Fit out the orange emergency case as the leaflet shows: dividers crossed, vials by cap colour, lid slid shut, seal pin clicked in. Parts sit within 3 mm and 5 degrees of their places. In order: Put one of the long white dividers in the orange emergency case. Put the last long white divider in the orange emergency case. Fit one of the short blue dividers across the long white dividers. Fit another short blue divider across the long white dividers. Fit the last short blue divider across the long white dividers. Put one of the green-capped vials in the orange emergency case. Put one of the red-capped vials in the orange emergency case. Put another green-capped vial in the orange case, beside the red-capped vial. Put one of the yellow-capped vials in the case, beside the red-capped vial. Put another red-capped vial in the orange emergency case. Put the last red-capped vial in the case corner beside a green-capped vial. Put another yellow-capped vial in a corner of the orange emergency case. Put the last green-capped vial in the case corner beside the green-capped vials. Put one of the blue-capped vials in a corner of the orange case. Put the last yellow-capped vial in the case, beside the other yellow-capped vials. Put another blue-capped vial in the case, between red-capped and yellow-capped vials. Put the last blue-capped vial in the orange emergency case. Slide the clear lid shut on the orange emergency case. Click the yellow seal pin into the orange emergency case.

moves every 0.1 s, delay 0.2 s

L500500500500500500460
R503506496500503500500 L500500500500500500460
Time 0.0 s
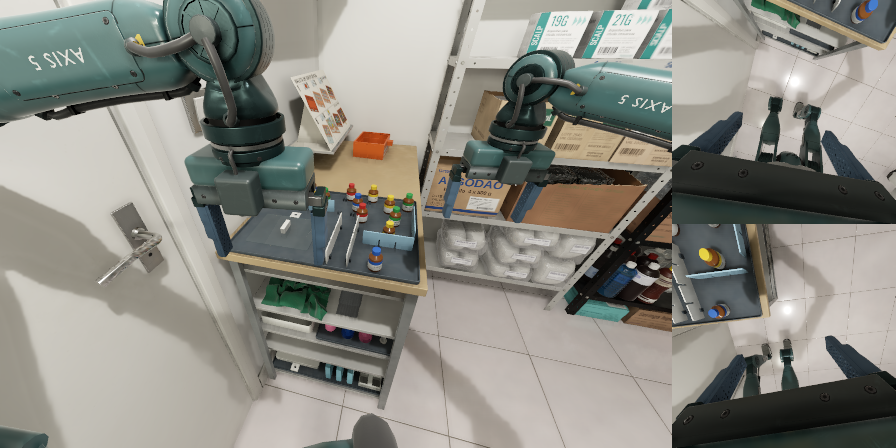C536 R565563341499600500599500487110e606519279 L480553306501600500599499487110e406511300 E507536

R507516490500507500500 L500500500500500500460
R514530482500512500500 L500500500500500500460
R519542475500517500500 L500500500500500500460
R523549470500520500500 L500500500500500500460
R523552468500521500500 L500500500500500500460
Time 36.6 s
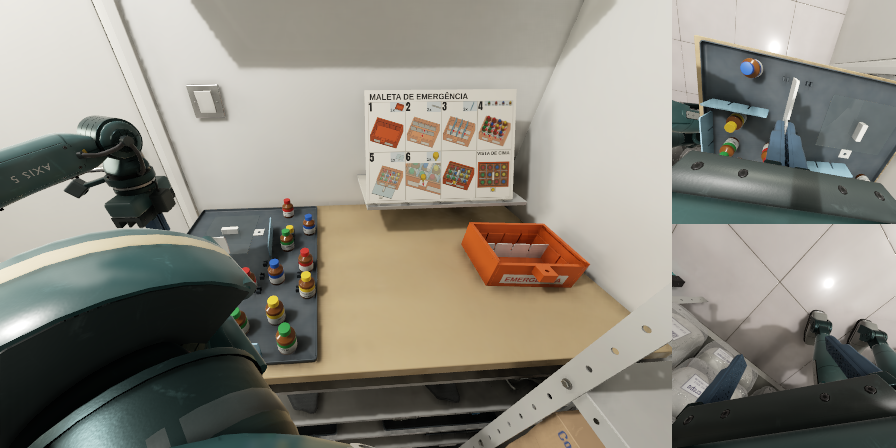C536 R527713150500600500412500548110e499588141 L412584349501600501497499600002e387537280 E546535

B500500429
B500500425
B500500424
B500500426
B500500431
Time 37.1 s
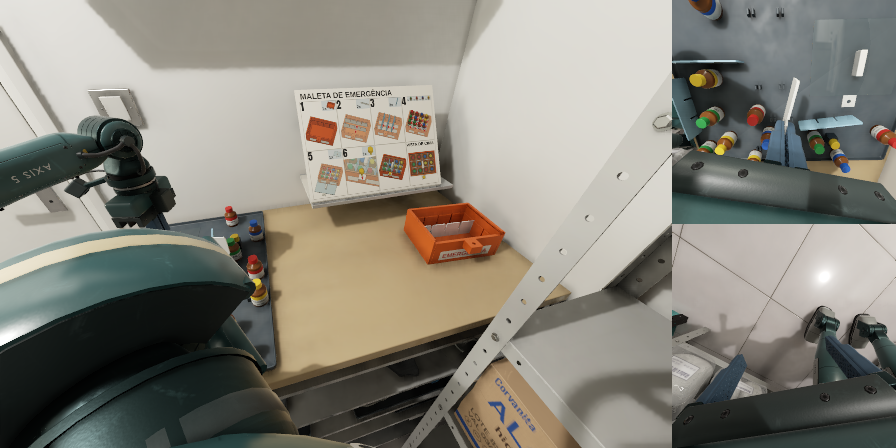C536 R527713150500600500412500548110e498588141 L412584349501600501497499600002e387537281 E546535

B500500438
B500500448
B500500461
B500500476
B500500490
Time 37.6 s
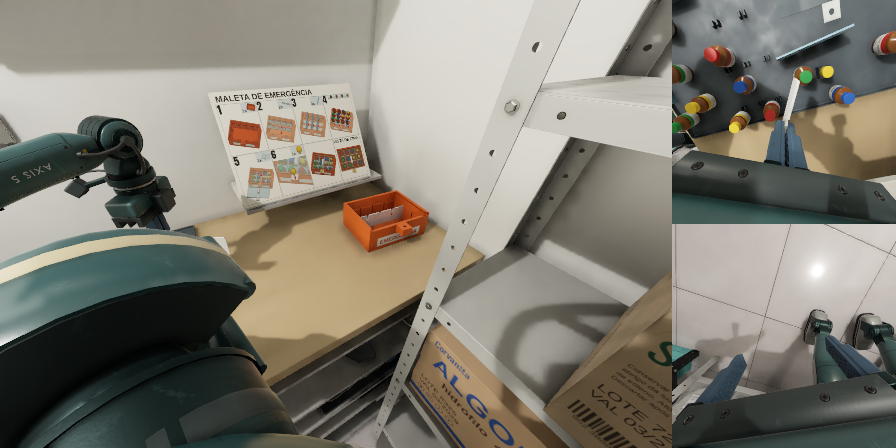C536 R527713150500600500412500548110e501588141 L412584349501600501497499600002e386537278 E546535

hold
hold
hold
hold
L513500506500498500500
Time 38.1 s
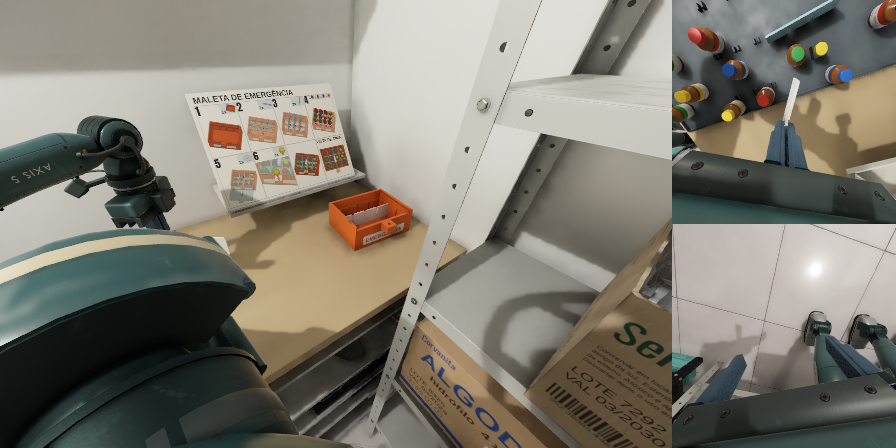C536 R527713150500600500412500548110e501588141 L412584349501600501497499600002e386537278 E546535

L527500514500497500500
L544500522500495500500
L554500527500494500500e511502551
L559500529500493500500e516503556
L560500530500493500500e522504558
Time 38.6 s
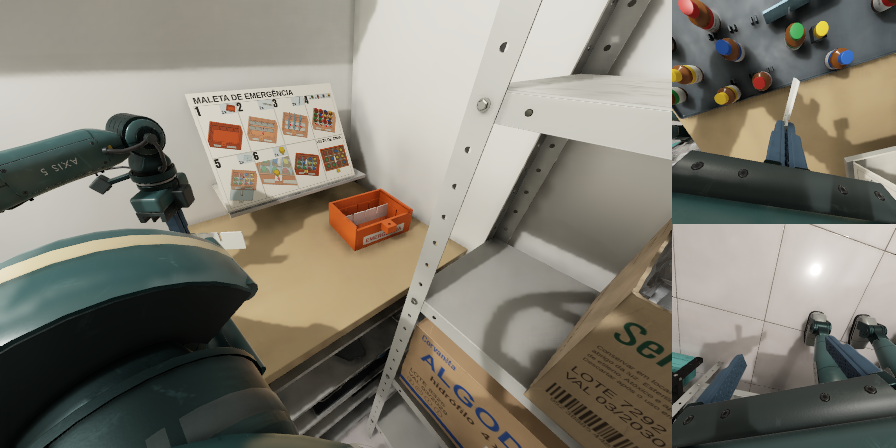C536 R527713150500600500412500548110e501588141 L428584357500600500490500600002e389536293 E546535

L560501530500493500500e528506558
L561500531501493500500e533509556
L561500530501492499500
L560500530500492499500
L560500530500493500500
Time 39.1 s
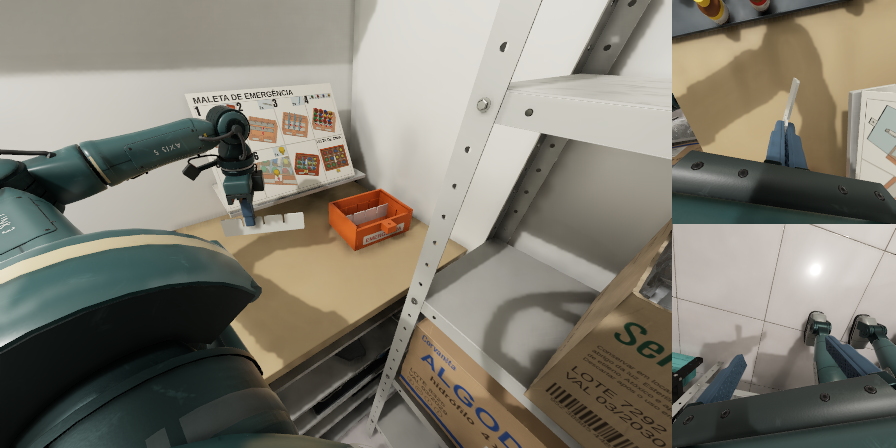C536 R527713150500600500412500548110e501588141 L457584371500600500479500598002e404540323 E546535

L561500531501493500500
L561500530501493500500e557509537
L561499531501493500500e560504531
L560499531501493500500
L560500531501493499500
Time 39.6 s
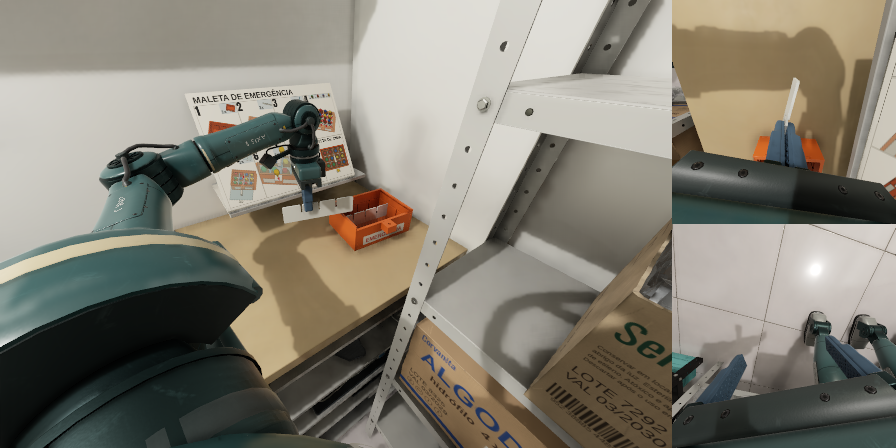C536 R527713150500600500412500548110e501588141 L489584386501600499465501594002e434545344 E546535

L559502530501493499500
L555505528501493500500
L540512521501495500500
L523517513
L507513507
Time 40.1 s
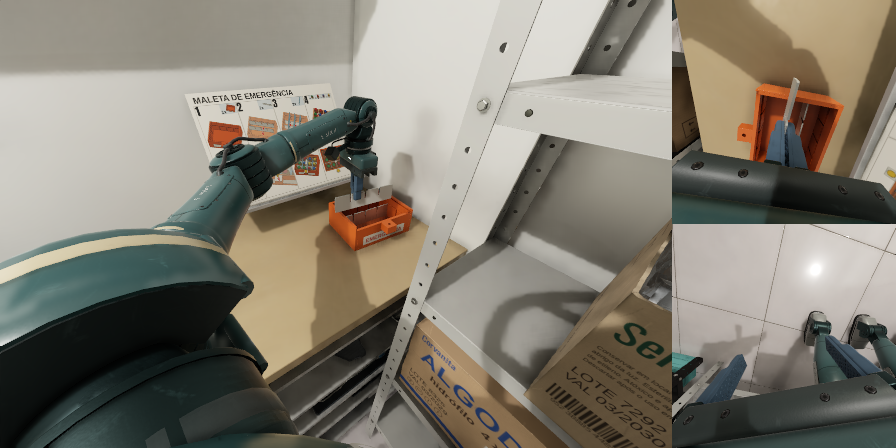C536 R527713150500600500412500548110e500588141 L521586401501600498453502588002e468545349 E546535

L501505503501500500500
hold
hold
L499507502
L499515503500499500500
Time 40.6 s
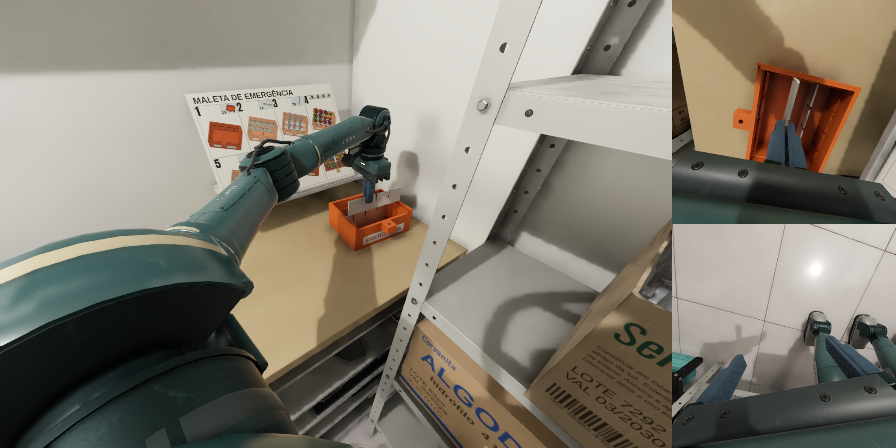C536 R527713150500600500412500548110e501588141 L523590403501600500453501588002e471545349 E546535

L499519502
L500517501
L500510500
hold
L500500500
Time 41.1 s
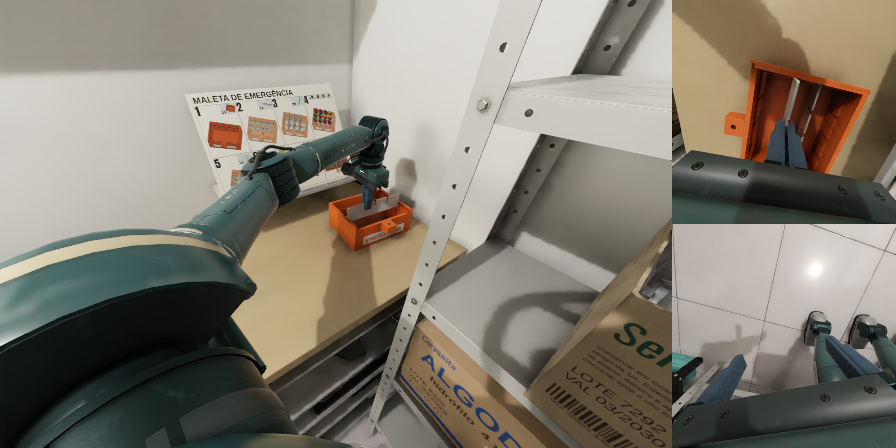C536 R527713150500600500412500548110e501588141 L523597404501600500452501588002e472549349 E546535

hold
L500501500
L500506499
L500513499
L500521499
L500527500
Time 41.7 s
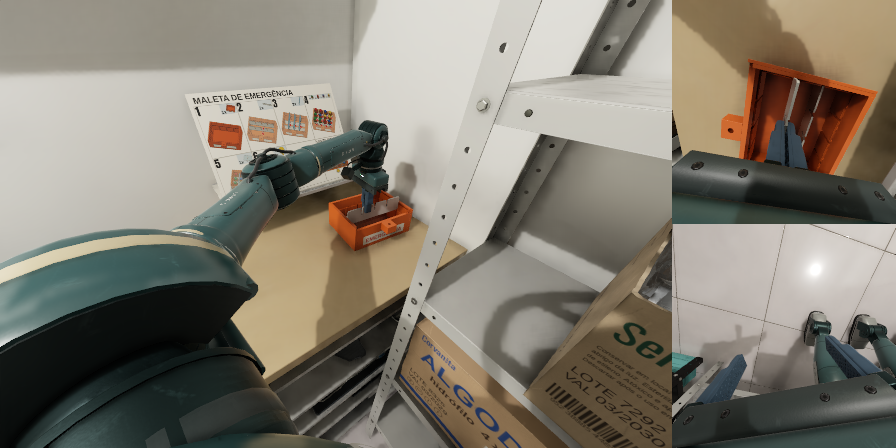C536 R527713150500600500412500548110e501588141 L523600403501600500452501588002e471550349 E546535

L500527500
L500521501
L500511501
L500504500
L499502500
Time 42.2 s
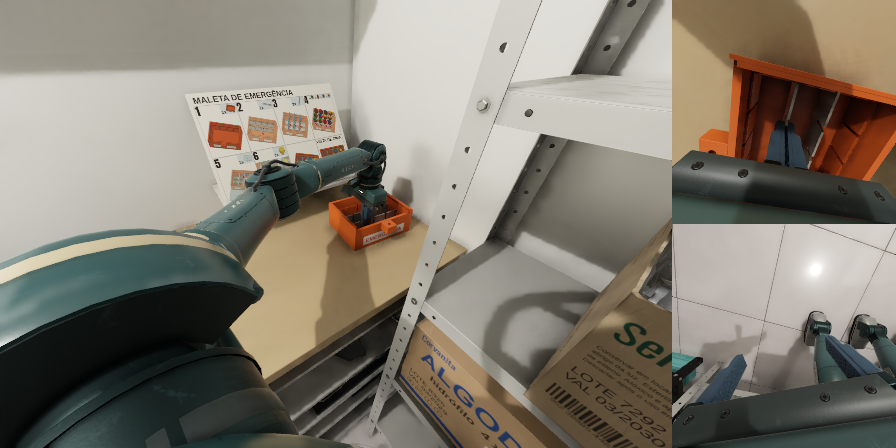C536 R527713150500600500412500548110e501588141 L523611404501600500452501588002e472554348 E546535

hold
L499502500500500500529
hold
hold
hold
hold
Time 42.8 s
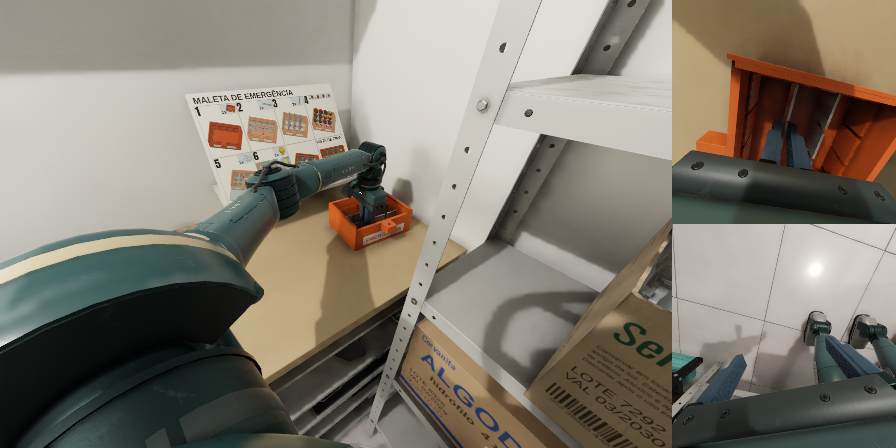C536 R527713150500600500412500548110e501588141 L523611403501600500452501588018e472554348 E546535

hold
L500498500
L500486500
L499471500
L494455497500499500500
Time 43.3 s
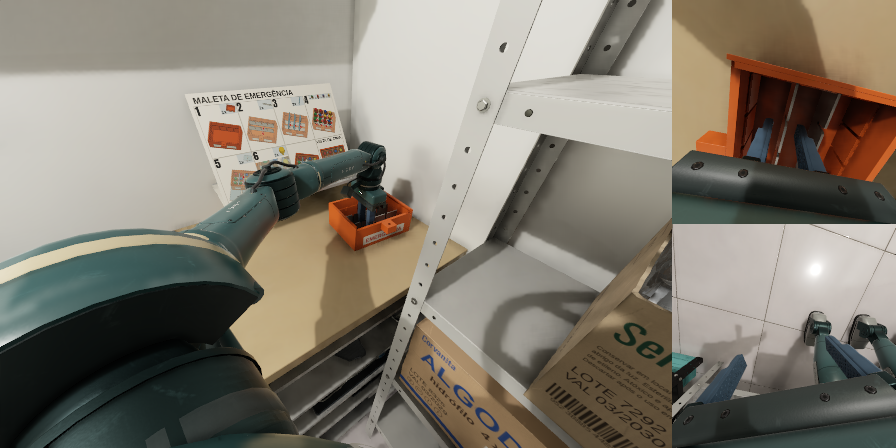C536 R527713150500600500412500548110e501588141 L523609403501600500452501588031e471554348 E546535

L486448492500496500500
L469459484500492500500
L453476476500488500500
L443491471500486500500
L441498469499485500500
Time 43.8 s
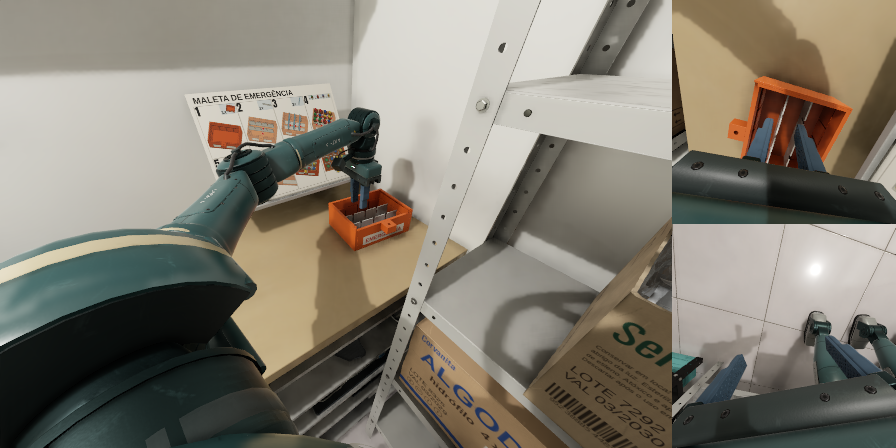C536 R527713150500600500412500548110e501588141 L508588396501600501441500581031e454547349 E546535

L441501469499485500500
L440501469499484500500
L440501469499484500500
L441500469499485500500
L441501469499485500500
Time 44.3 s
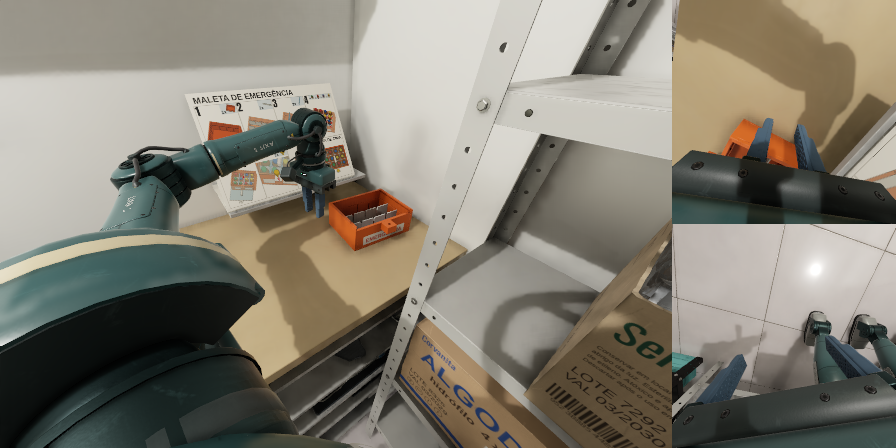C536 R527713150500600500412500548110e501588141 L477588380501600502421500561031e420544337 E546535

L441501469499485500500e454483453
L440501469499485500500e460486450
L441500470499485500500e464488446
L441500470499485500500e471488446
L441500470499484500500e476489444
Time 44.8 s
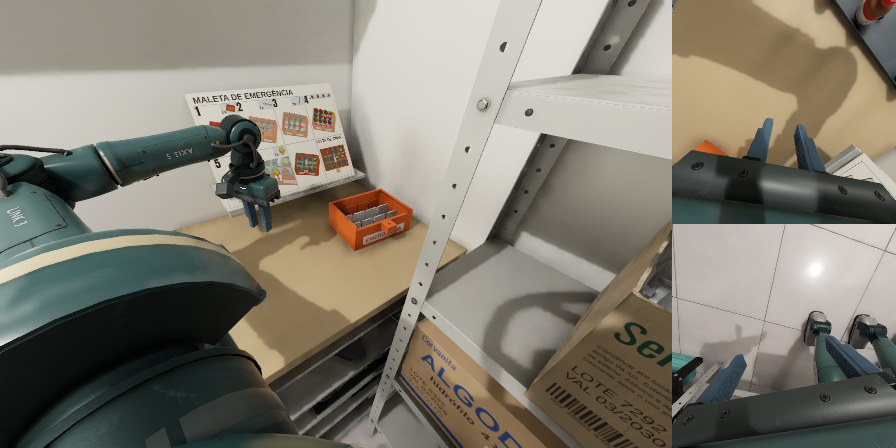C536 R527713150500600500412500548110e501588141 L449588366501600502409500540031e396536311 E546535

L441500472499483500500e481491444
L440500475500482500500e487494448
L439500480500481500500e491495452
L436500484500478501500e495496460
L435500490499475501500e498497473
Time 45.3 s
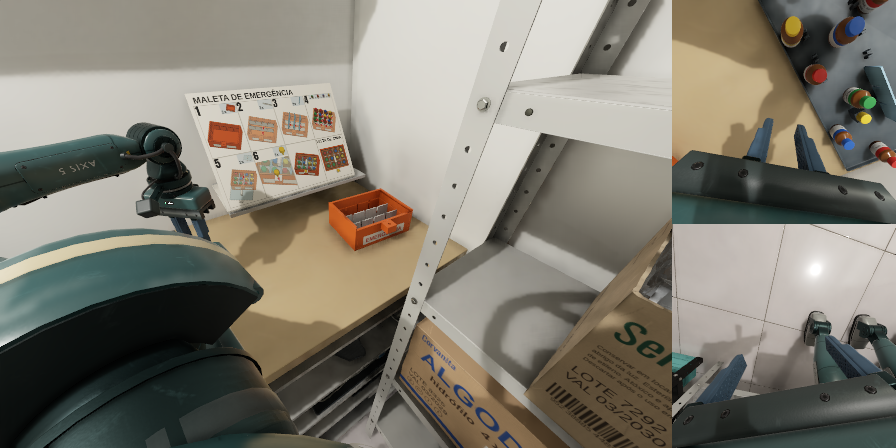C536 R527713150500600500412500548110e501588141 L417588353501600502401501510031e387532283 E546535

L435500496499473500500e499499483
L435500502500471500500e500499494
L435500507500469501500e500501505
L439504509500470501500
L446509509500473501500
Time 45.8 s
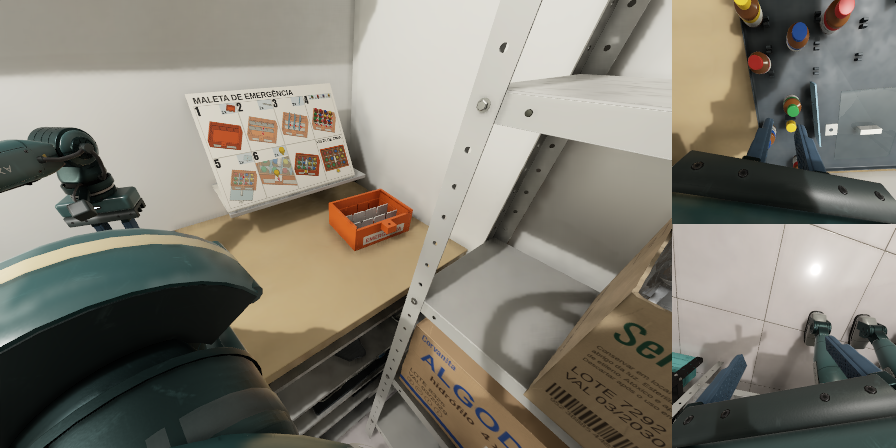C536 R527713150500600500412500548110e501588141 L383588351501600501408502461031e386532276 E546535

L462516506500482501500
L480520504500490501500
L493515503
hold
hold
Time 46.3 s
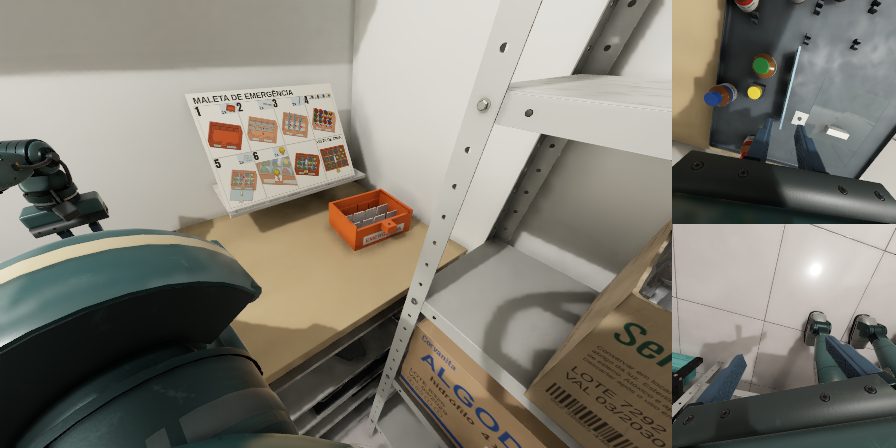C536 R527713150500600500412500548110e501588141 L366595354501600501423501436031e386534281 E546535

hold
L500511501500500500490
L500522501
L500528501e499514502
L500526501
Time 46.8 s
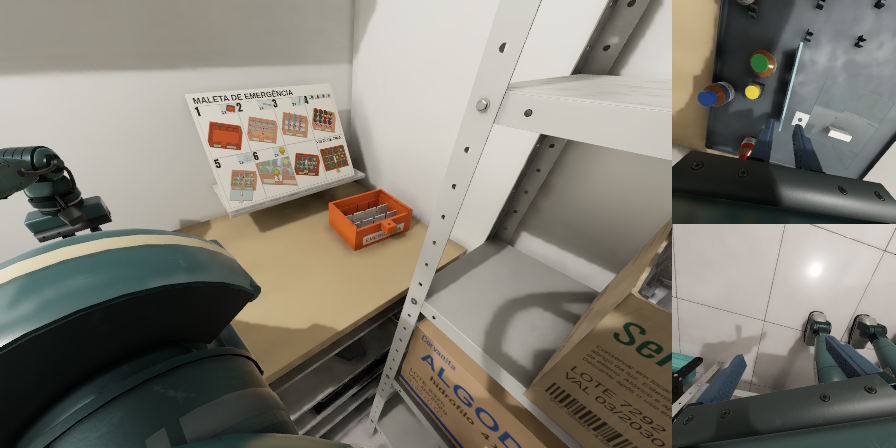C536 R527713150500600500412500548110e501588141 L366601354500600501423501436021e386536282 E546535

L500523500
L500520500
L500512500
hold
hold
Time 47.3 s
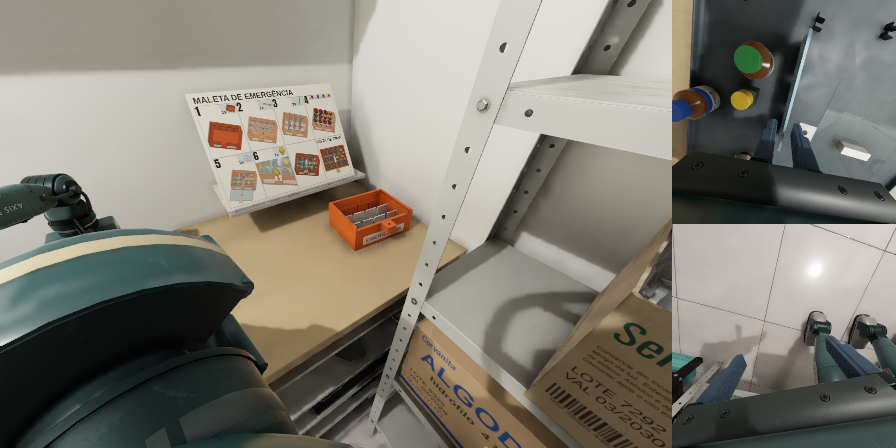C536 R527713150500600500412500548110e501588141 L366611354500600501423501436021e386540283 E546535

hold
L500500500500500500479
hold
hold
hold
hold
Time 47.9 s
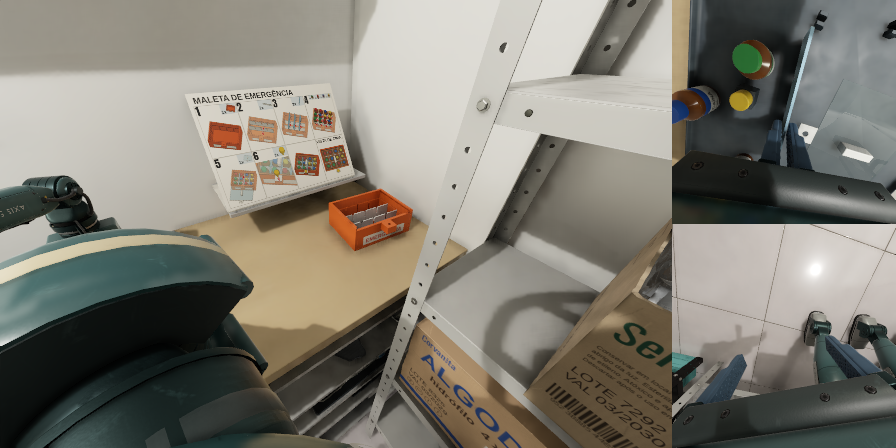C536 R527713150500600500412500548110e501588141 L366611354500600501423501436003e386540283 E546535

hold
L501492500
L500479500
L501462500500501500500
L503448499500503500500e501482493
